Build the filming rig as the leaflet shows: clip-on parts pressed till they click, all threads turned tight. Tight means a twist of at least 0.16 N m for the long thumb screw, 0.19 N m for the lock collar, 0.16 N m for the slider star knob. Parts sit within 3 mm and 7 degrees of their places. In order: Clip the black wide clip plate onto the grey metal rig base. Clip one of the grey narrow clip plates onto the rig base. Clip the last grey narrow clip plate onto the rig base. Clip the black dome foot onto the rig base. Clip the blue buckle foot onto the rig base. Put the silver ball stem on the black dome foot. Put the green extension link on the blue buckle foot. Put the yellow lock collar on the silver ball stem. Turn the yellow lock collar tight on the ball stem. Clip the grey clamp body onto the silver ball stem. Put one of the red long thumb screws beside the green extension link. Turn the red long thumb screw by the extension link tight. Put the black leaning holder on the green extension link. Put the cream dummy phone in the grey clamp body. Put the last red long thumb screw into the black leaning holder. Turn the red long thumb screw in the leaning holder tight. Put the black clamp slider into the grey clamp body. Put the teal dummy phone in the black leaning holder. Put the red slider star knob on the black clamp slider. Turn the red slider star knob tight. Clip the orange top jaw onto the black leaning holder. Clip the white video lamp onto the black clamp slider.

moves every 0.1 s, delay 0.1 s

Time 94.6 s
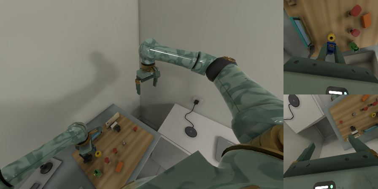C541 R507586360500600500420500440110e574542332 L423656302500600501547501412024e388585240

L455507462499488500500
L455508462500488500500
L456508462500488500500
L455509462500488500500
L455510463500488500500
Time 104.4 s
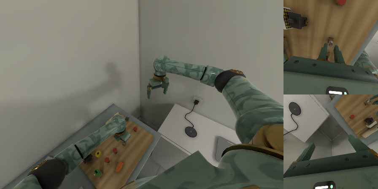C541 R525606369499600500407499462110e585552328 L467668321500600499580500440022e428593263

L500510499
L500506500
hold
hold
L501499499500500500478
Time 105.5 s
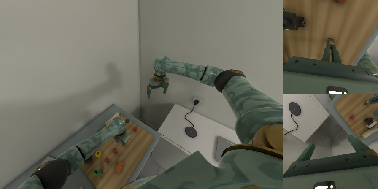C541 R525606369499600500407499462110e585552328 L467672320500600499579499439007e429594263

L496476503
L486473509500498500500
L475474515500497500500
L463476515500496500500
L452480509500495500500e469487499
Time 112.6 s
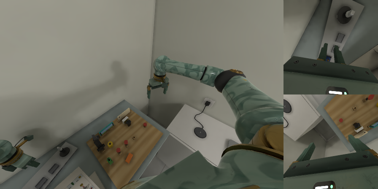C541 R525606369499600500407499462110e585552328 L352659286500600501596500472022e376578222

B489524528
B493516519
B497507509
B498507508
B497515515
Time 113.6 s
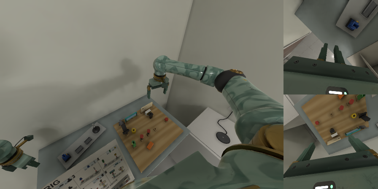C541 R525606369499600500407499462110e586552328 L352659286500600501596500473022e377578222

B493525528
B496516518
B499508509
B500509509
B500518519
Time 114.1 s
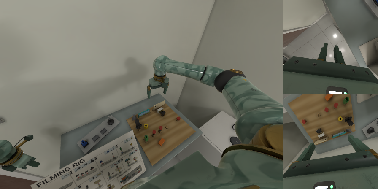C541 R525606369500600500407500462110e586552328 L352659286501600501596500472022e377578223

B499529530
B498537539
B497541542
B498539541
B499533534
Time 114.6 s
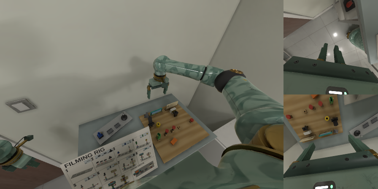C541 R525606369500600500407500462110e586552328 L352659286500600501596500473022e377578222

B499524525
B499512513
B501508509
B503516517
B505528531
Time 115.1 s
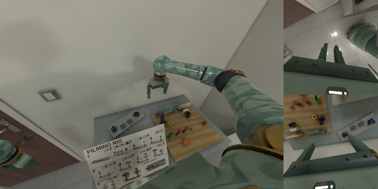C541 R525606369500600500407500462110e585552328 L352659286500600501596500472022e376578222

B506538542
B506543547
B506541544
B505534536
B503521522
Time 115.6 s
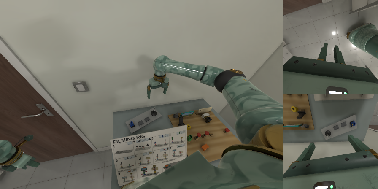C541 R525606369500600500407500462110e587552328 L352660286501600501596500472022e378578222

hold
hold
R516507494500508500500 B500500500
R526514485500516500500
R534520478500523500500
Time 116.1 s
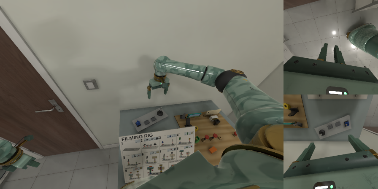C541 R527607368500600500406500467110e586552326 L351659286500600501596500472022e375578221

R543524474500529500500
R549527473500531500500
R551527473500531500460
R549527472499531500460
R547526471499531500460
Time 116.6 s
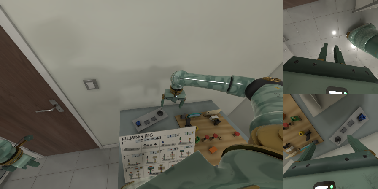C541 R551621354500600500402500520089e608552312 L352659286500600501596500472022e375578222

R548527472500532500469
R549528473500532500500
R549528473500531500500
R549527473500531500500
R547528472499531500500
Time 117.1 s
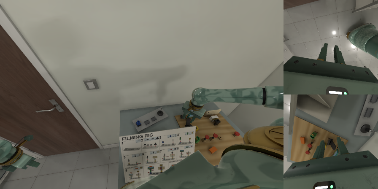C541 R578637339499600500431499573039e622545295 L352659286500600501596500472022e376578222

R544530472499531500500
R532533473500528500500
R520536476500524500500
R509533484500515500500
R503525493
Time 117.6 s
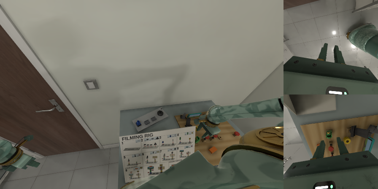C541 R598655325498600500480500598039e625542289 L352659286500600501596500472022e376578222

R500513498500501500500
hold
hold
hold
hold
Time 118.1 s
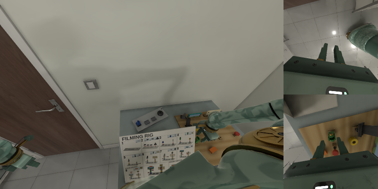C541 R598662323498600500485500599039e623546292 L352659286500600501596500472022e376578222

hold
hold
R499506502500499499500
R498512504501499498500
R499514503
R500514501
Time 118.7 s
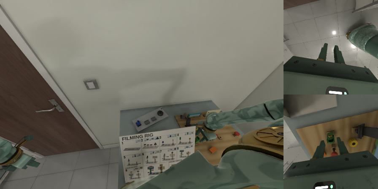C541 R598665324500600501484499599039e622548293 L352659286500600501596500472022e376578222

R500514500500499500500
R500513499
R500507499
hold
hold
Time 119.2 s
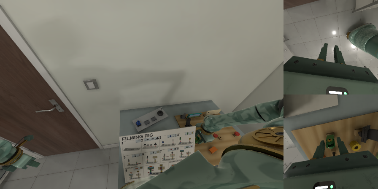C541 R598671324500600501483499599039e620553296 L352659286500600501596500472022e376578222

R500500500500500500461
R500500500
hold
hold
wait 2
R500487500
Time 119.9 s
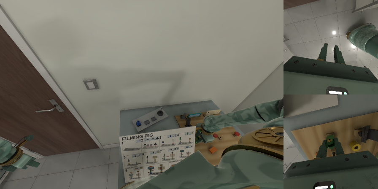C541 R598671324500600501483499599024e620553296 L352659286500600501596500472022e376578222

R500475504
R497471517500499500500
R492472530500497500500
R480475537500496500500
R467480539500495500500
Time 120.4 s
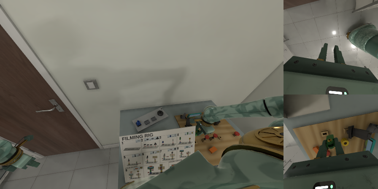C541 R595658333500600501481499598024e622548294 L352659286500600501596500472022e376578222

R454488530500495500500e485514521
R445495520500495500500e479517526
R440499515501495500500e475518528
R439501513500495500500
R439501512500495500500
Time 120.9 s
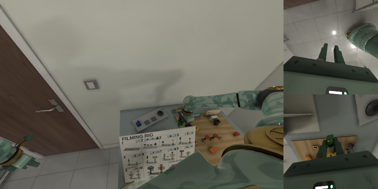C541 R567654347500600501471499596024e613555306 L352659286500600501596500472022e376578222

R440500512501495500500
R439501512501495500500
R439501512500495500500
R440500511500495500500
R439500512501495500500
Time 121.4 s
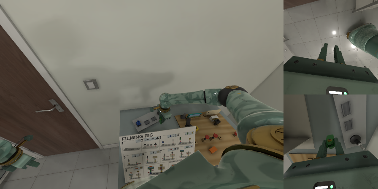C541 R533654353501600500462500592024e592566320 L352659286500600501596500472022e376578222

R439500512501496501500
R440500512501495501500
R444501512501495500500
R450503510500496500500
R465508507
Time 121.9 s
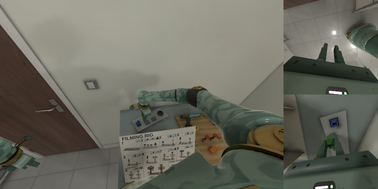C541 R501655360501600500454500589024e563572328 L352659286500600501596500472022e376578222

R481511504501499500500
R494508502
R500502500
hold
hold
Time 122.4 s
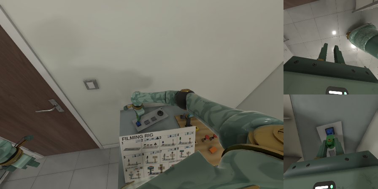C541 R493658362501600501453499588024e550575327 L352659286500600501596500472022e376578222

hold
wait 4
R500500499
R500500498500500501500
R500501497
R501502498
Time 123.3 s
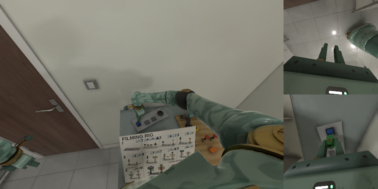C541 R493659361500600501453499588024e551575327 L352659286500600501596500472022e376578222

R500504499
R500504500
R500504500
R501504500
R501505500500500500500
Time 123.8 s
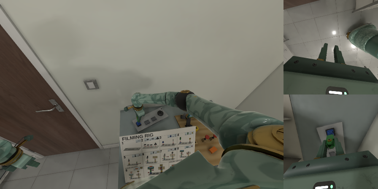C541 R493661361499600501453499588024e550576326 L352659286500600501596500472022e376578222

R501505500
R501504500
R501504500
R501504500
R501504500
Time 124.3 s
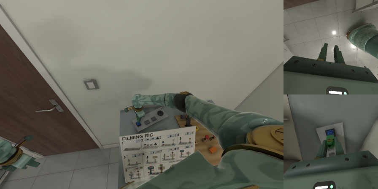C541 R493664361499600501452499588024e549578326 L352659286500600501596500472022e376578222

R501503500
hold
R501501500
hold
hold
R501500500500500500515
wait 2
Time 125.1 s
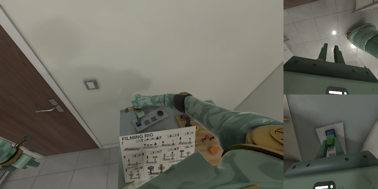C541 R493664361499600500453499588033e549578325 L352659286500600501596500472022e376578222

hold
hold
hold
hold
hold
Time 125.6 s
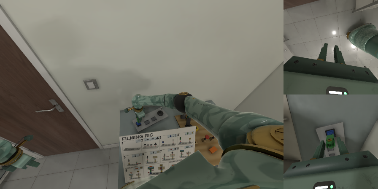C541 R493665361499600500453499588039e548578325 L352659286500600501596500472022e376578222

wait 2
R500490499e502492505
R500480499
R501476500
R501474500
R500468499
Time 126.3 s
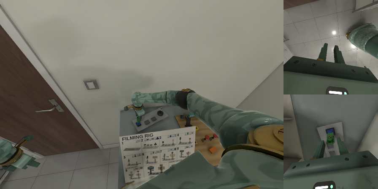C541 R493658361499600501452499588039e551574327 L352659286500600501596500472022e376578222

R500462500
R500459500
R500460500
R500468499
R500478499
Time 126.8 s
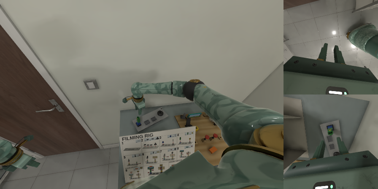C541 R493637361499600501452498588039e558564331 L352659286500600501596500472022e376578222

R500488500
R500496500
hold
hold
hold
R500505500e499506500 L500504499e501507499
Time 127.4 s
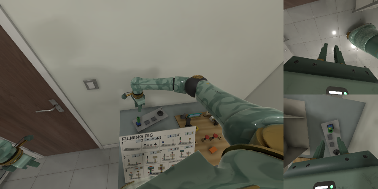C541 R493631361499600501452499588039e559561332 L352659286500600501596500472022e376578222

R500513500e499518499 L500512499e502517499
R500520499e500527499 L500520500e503524500
R500524500500500500500e500529499 L500525501e503527501
R500523500e500528500 L501524500e502526500
R500520500e500525500 L500520499e501524499
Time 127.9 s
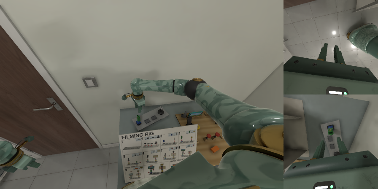C541 R493633360499600500452499588039e559564331 L352661285500600501596500472022e378581221

R501518499e501523500 L500518499e500522499
R501518499e501523501 L500518500e500521499
R500516500e501522501 L500516500e499521498
R500510500e501518502 L500510500e498518496
Re501510501 Le499509497
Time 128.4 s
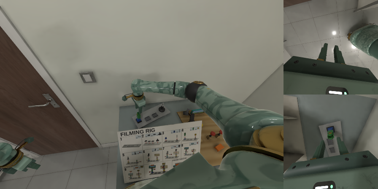C541 R494633359499600500452499588039e560567330 L353660284500600501596500472022e378583219

hold
hold
L501500500
hold
R505500499500500500511
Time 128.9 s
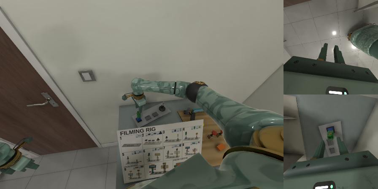C541 R494631359499600501452499588039e560567330 L353659283500600501596500472022e378582218

R519501497500501500500
R535502496500503500500
R548502495500504500500
R556502494499504500500
R559503493499505500500
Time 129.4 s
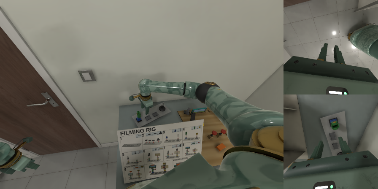C541 R508632357499600501456499590050e574566327 L353659283500600501596500472022e378582218

R560503493500505500500
R561502493500505499500
R561502494499505499500
R559504496499505500500
R559504496500505500500
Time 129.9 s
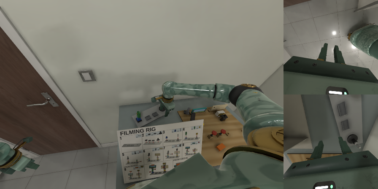C541 R541633354500600501464499593050e601560316 L353659283500600501596500472022e378582218

R560503495500504500500
R560502493500504500500
R560502493500505500500
R560502493499505500500
R561502494499505499500
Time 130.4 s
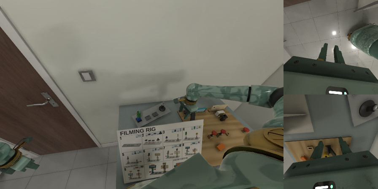C541 R574635351499600501473499596050e618550300 L353659283500600501596500472022e378582218

R560503494500505499500
R560505493500505500500
R552513493500505500500
R533527496500504500500
R515535499500503499500
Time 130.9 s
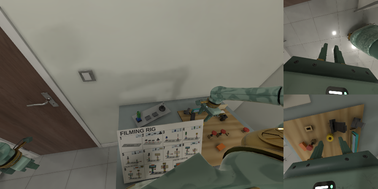C541 R606639347499600500482499598050e624541291 L353659283500600501596500472022e378582219

R505531500
R500521499
R499510499
hold
hold
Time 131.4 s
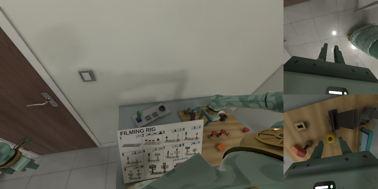C541 R610653347500600500485500599050e622548295 L353659283500600501596500472022e378582218

hold
hold
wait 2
R500508499
R500517498500499501500
R500519498
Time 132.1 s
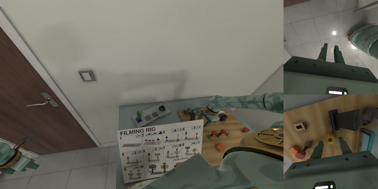C541 R610655346500600500484500599050e621549295 L353659283500600501596500472022e378582218

R500517499
R500510500
hold
hold
R500500500501500500460
R500500500501500500460
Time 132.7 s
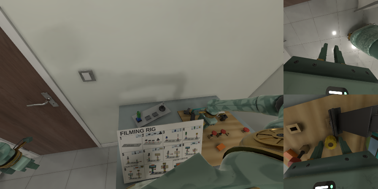C541 R610661346499600500484500599050e619553297 L353659283500600501596500472022e378582218

R500499499500500500460
R500499499500500500490
R500500500500500500490
R500500500500500500490
hold
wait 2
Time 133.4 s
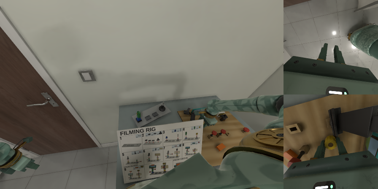C541 R610661346499600501484499599035e619553297 L353659283500600501596500472022e378582218

hold
R500485500500497500500
R500468500500493500500
R500454500500488500500
R496448501499483500500
R484451509499481500500
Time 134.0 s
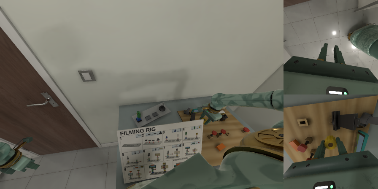C541 R610646346500600501470499595035e623545293 L353659283500600501596500472022e378582218

R471460518500480501500
R459477526500480501500
R451492531499480500500
R448500533500480500500e477526534 L500500500
R448502533501480500500e472524535
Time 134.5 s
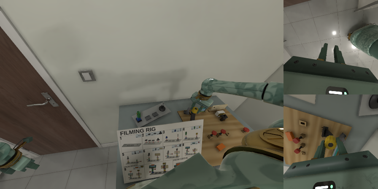C541 R590632359499600500437499577035e621546296 L353659283500600501596500472022e378582218

R448500533501480500500
R449502530500480500500
R449502532501480500500
R449502532501481500500
R452502529501482500500
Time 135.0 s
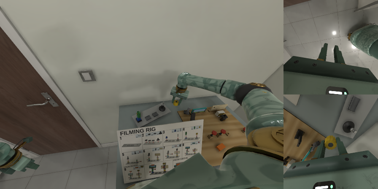C541 R562633377499600500412499548035e602559315 L353659283500600501596500472022e378582218

R458503525501484500500
R471508518501489501500
R484512510
R494509504501499500500
hold
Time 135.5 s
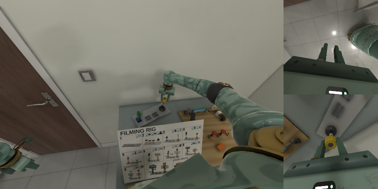C541 R545636387498600500404498529035e582565325 L353659283500600501596500472022e378582218

hold
hold
hold
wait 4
R500506499
R500512498499500500500
